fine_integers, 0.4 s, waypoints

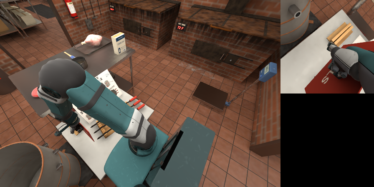R 410 165 915, -59 -4 -80, 80 6 -59, 0, tips 54 100 78, 22 51 77, 5 50 73. Base. Head -53 53. Camera -14 114 1630, 37 -48 -79, -79 -61 0
40971,16507,91501,-17981,-19260,6304,0,5382,10009,7763,2228,5095,7748,457,4977,7253,0,0,0,-9183,9163

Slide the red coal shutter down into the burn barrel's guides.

41114,16414,91741,-17984,-19279,6268,0,5460,10011,7736,2241,5160,7576,504,5010,7178,-4738,-111,514,-9176,9167
